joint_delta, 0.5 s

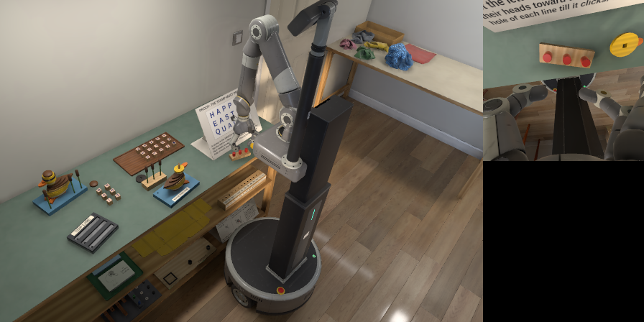R joints 0 32 1 144 -5 13 100, 333 4 916, -12 0 -99, -20 -98 2, 50, tips 0 -38 159, 30 124 157, 0 35 162, -30 125 157. Torso joints 887. Base. Camera -641 1210 2202, 47 -58 -67, -73 -68 8

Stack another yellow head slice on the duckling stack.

R673558484420525527477499t500500500i500500500m500500500r500500500 B500500500
